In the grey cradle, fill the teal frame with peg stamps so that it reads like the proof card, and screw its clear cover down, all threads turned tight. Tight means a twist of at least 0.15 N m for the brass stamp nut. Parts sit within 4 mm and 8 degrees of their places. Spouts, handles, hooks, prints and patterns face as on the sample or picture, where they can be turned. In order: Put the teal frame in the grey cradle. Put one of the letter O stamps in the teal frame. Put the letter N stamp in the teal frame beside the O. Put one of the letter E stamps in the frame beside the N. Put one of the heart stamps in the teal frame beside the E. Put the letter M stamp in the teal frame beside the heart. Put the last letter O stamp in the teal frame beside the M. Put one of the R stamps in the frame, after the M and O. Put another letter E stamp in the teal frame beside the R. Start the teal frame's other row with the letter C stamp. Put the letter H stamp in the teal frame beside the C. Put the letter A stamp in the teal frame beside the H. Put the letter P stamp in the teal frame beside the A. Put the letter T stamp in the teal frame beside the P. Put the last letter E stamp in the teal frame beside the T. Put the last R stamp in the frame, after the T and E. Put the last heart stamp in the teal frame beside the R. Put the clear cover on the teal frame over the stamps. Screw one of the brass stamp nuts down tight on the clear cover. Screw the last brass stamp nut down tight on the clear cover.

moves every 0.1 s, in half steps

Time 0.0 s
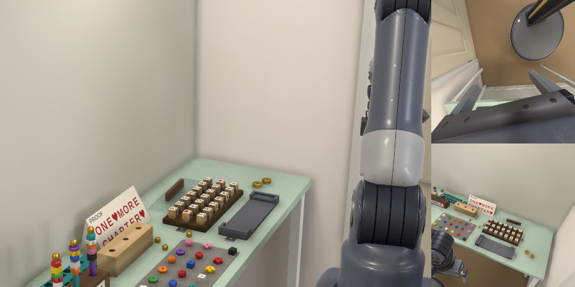C519 R593647629500600500482500402110e580539562

hold
B499497504
B497489513
B495477526
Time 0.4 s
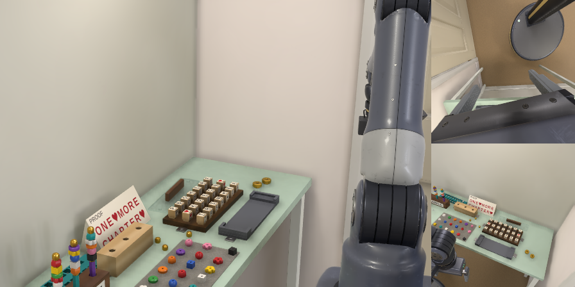C519 R591647631500600500485500401110e581539564

B493466539
R500502504 B491457550
B489449560
R500500502 B489443567
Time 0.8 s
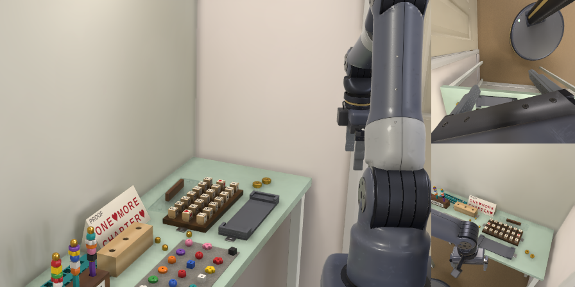C519 R581647650500600500501500400110e582539580

B489440571
B488438573
B488438573
B489439572
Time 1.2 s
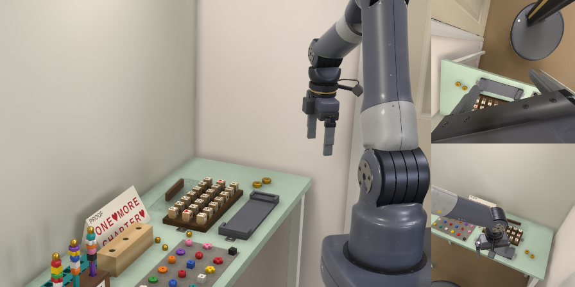C519 R563647672500600500523500403110e579540603

B490444566
B490451558
B491459548
B493468538
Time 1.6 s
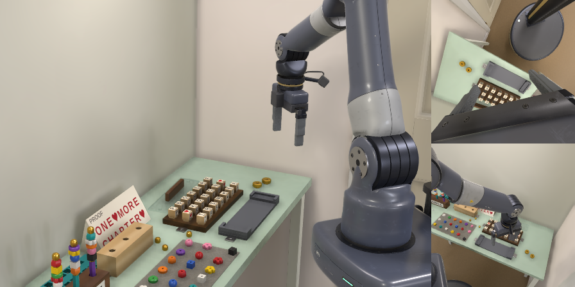C519 R546647685501600500539499408110e573540621

B496480524
B498492511
hold
hold
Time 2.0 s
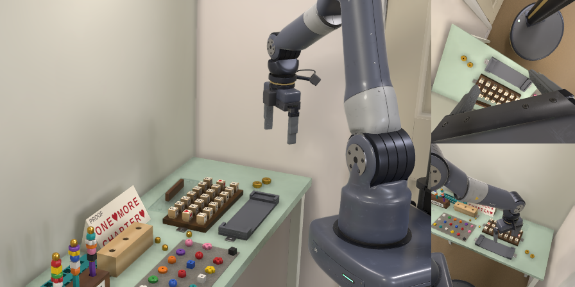C519 R542647686500600500542500409110e571539625

hold
hold
hold
hold
R485500486500498500460
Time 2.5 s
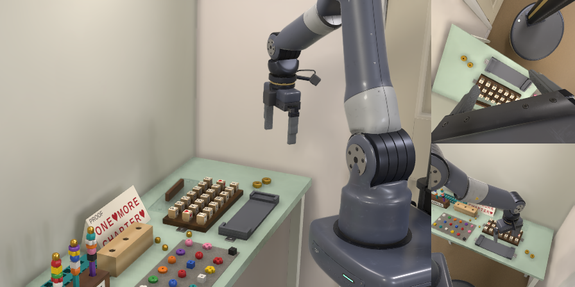C519 R542647687500600500542500409110e571540625

R465502470500494500460
R439504452500490500460
R420504436500488500468
R407504424500486500500
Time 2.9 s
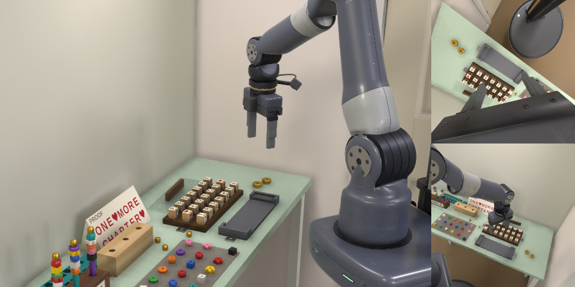C519 R527648675501600500549499413074e567539621

R400506419500484500500
R396508417500482502500
R398506417500482502500
R398506417498484502500
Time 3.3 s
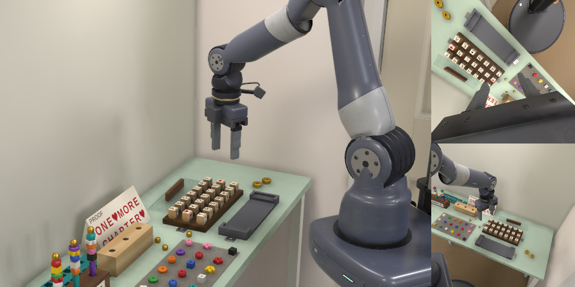C519 R505650658501600500560500420065e558540617

R398506417498484500500
R400506419500484500500
R396506417500484502500
R398506417498484502500
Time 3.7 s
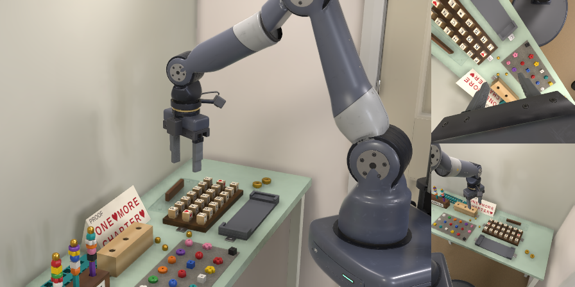C519 R482651640501600500570500428065e546544613

R400506419498482502500
R400506419500482502500
R398506419500484502500
R400506419498484500500
